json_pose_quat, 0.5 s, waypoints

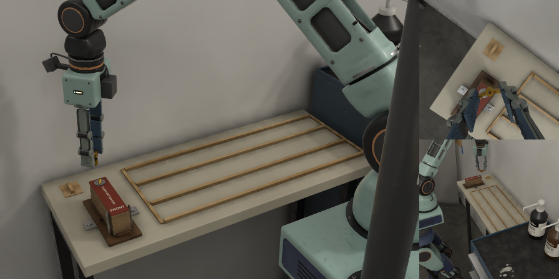R 521 321 129, 5 5 -100, 78 -63 1, 38. Base. Camera -452 579 738, 76 -41 -51, -48 -88 -1
{"arm": {"position": [0.521, 0.321, 0.129], "rotation": [0.009, -0.901, -0.432, -0.033], "gripper": 0.038}, "base": [0.000, 0.000, 0.000]}

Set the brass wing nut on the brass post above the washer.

{"arm": {"position": [0.502, 0.328, 0.119], "rotation": [0.022, -0.733, -0.680, -0.024], "gripper": 0.028}}
